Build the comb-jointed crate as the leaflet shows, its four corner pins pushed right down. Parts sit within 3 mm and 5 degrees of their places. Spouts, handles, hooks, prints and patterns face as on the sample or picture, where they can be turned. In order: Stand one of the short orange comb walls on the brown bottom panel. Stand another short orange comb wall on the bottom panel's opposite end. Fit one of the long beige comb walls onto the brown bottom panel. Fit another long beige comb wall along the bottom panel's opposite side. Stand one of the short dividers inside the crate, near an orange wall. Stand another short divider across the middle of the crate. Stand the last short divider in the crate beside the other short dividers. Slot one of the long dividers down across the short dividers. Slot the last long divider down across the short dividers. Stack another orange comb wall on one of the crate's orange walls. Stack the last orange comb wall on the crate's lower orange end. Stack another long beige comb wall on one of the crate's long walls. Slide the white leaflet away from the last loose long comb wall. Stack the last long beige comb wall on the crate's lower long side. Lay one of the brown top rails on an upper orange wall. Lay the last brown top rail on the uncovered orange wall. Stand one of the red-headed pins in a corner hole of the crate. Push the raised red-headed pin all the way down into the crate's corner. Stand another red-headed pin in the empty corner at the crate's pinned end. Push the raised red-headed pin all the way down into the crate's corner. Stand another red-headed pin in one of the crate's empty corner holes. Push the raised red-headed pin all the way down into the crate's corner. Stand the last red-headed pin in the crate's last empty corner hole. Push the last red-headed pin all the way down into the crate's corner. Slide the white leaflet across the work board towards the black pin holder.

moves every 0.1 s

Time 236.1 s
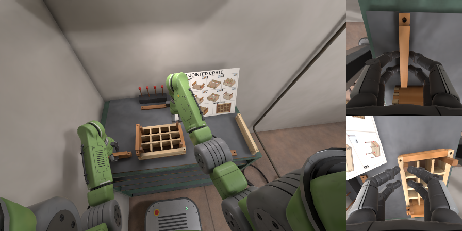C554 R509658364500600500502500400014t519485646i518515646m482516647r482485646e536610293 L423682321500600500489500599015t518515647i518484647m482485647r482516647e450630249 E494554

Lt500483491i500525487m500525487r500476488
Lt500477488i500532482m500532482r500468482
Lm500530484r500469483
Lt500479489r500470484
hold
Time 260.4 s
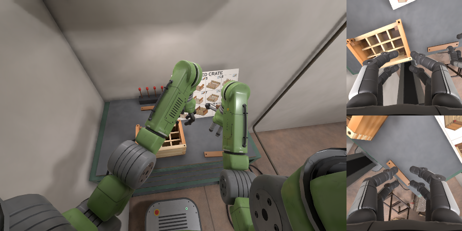C554 R558650342499600500557500582024t518480647i518520646m482520647r482480647e553615270 L514632344499600500598501480024t518520647i518480646m482480647r482520646e477592280 E494554

R518497495500506499500 L533498475500509499500
R508498497 L522499482500507500500
L514499488500505500500
L506499494
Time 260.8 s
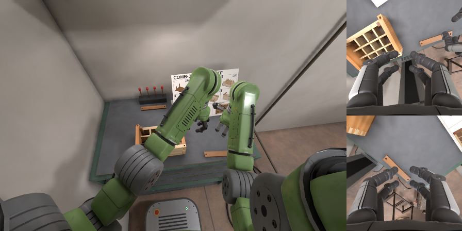C554 R566649341500600500563500577024t518480647i518520646m482520647r482480647e554614270 L528632335499600500594501467024t518520647i518480646m482480647r482520646e482592277 E494554

L501499497
L499499499500500499500
hold
hold
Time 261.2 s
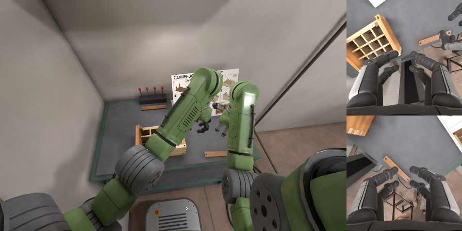C554 R566649340500600500563500577024t518480647i518520646m482520647r482480647e554614269 L529631334500600500594500467024t518520647i518480646m482480647r482520646e482592277 E494554

hold
hold
R498499499 L498500498
L497500499
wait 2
